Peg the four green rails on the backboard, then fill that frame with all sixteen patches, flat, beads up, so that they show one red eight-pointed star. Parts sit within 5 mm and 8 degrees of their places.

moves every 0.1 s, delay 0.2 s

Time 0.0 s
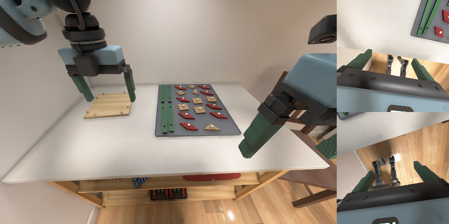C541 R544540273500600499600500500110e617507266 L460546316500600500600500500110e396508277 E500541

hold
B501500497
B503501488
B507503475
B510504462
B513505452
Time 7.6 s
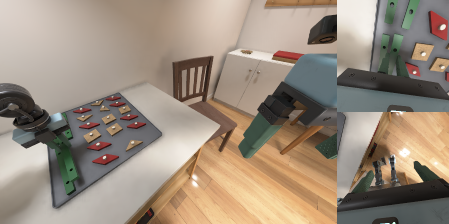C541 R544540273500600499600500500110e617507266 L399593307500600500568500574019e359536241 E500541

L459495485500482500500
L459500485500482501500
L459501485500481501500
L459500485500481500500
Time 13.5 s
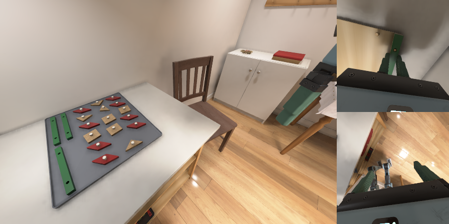C541 R570540289500600499600500500110e630519257 L296601271500600500426500567019e354544220 E501541

L499502500500500500500
hold
L500500500
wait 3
L499501500500500500512
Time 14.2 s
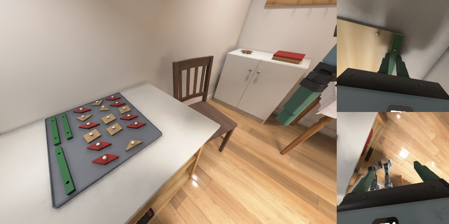C541 R570540289500600499600500500110e631519257 L296601271499600500426500567019e354544220 E500541

hold
hold
hold
L501499500
L501497500
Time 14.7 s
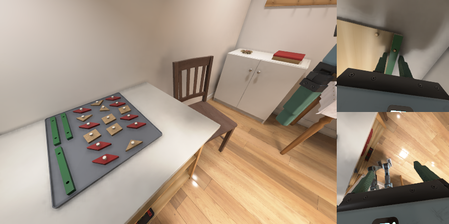C541 R570540289500600499600500500110e631519257 L296601271499600500426500567031e354544220 E501541

L500494500
L505485501500497500500
L513474502500494500500
L525472504500490500500
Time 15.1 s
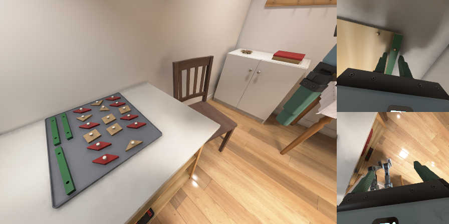C541 R570540289500600499600500500110e631519257 L297598271499600500425500566031e354543219 E500541

L536477506500486500500
L543486508500483499500
L547494508500482499500
L548499508499482499500
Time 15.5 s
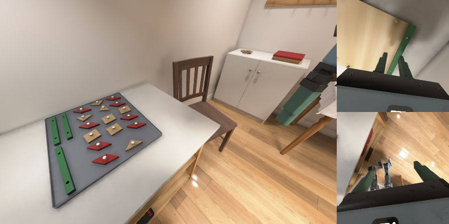C541 R570540289500600499600500500110e631519257 L311588274499600500414499550031e354544210 E500541

L548500508499481499500e500504489
L548501509500481499500e500504493
L547501509500481499500e499503496
L548500509500481499500e500501499
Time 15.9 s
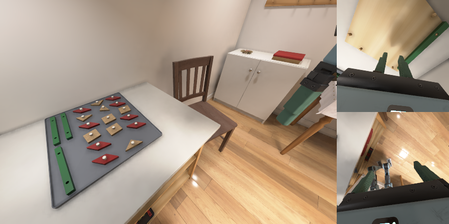C541 R570539289500600499600500500110e630519257 L334587278499600500402499521031e354544205 E500541

L548500509500481499500e500500502
L547500508500482499500e500499505
L547501508500482499500e499498508
L548501509500481499500e499498512
